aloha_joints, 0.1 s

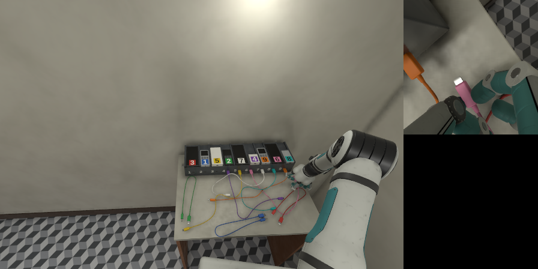R joints 27 58 88 -152 -22 -59, 653 -252 35, 30 4 -95, -95 -12 -30, 44, tips 0 28 100, 12 -2 132, 18 25 133, -18 25 133, -13 -3 132. Torso joints 790. Base. Camera 25 194 922, 72 8 -69, 11 -99 0
[0.470, 1.019, 1.530, -2.653, -0.376, -1.031, 0.28, 0.000, 0.028, 0.100, 0.012, -0.002, 0.132, 0.018, 0.025, 0.133, -0.018, 0.025, 0.133, -0.013, -0.003, 0.132, 0.790, 0.000, 0.000, 0.000]

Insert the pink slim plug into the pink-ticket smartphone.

[0.470, 1.019, 1.530, -2.653, -0.376, -1.031, 0.23, 0.000, 0.028, 0.100, 0.005, -0.002, 0.127, 0.015, 0.020, 0.132, -0.015, 0.021, 0.133, -0.006, -0.002, 0.127, 0.790, 0.000, 0.000, 0.000]
